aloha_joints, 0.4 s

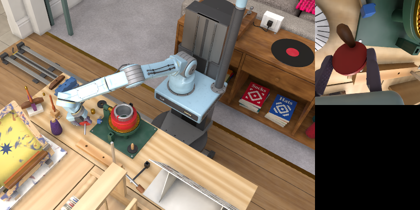R joints 6 63 -41 62 3 114 -114, 613 -208 79, -28 32 -91, -47 78 42, 56. Torso joints 474. Base. Camera 1236 607 1423, -53 -35 -77, -58 81 4
[0.113, 1.091, -0.710, 1.081, 0.057, 1.982, -1.996, 0.78, 0.474, 0.000, 0.000, 0.000]

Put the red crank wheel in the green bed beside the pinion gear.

[0.191, 0.876, -0.635, 1.438, 0.231, 1.560, -2.466, 0.64, 0.474, 0.000, 0.000, 0.000]
